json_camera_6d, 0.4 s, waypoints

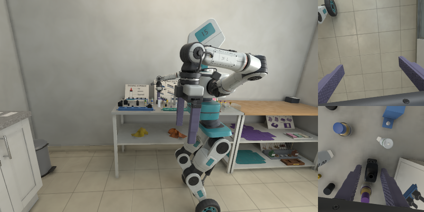R -8 -67 1759, -4 96 27, -14 -28 95, 45. L 92 86 525, -4 96 28, 14 28 -95, 128. Base. Camera 469, 4 -96 -28
{"right": {"position": [-0.008, -0.067, 1.759], "rotation": [-0.989, 0.002, -0.147, -0.142, -0.277, 0.950], "gripper": 0.045}, "left": {"position": [0.092, 0.086, 0.525], "rotation": [0.989, 0.000, 0.150, 0.144, 0.280, -0.949], "gripper": 0.128}, "base": [0.000, 0.000, 0.000]}

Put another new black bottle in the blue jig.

{"right": {"position": [-0.008, -0.064, 1.760], "rotation": [-0.989, 0.001, -0.147, -0.142, -0.279, 0.950], "gripper": 0.005}, "left": {"position": [0.092, 0.086, 0.525], "rotation": [0.989, 0.000, 0.150, 0.144, 0.280, -0.949], "gripper": 0.128}, "base": [0.000, 0.000, 0.000]}
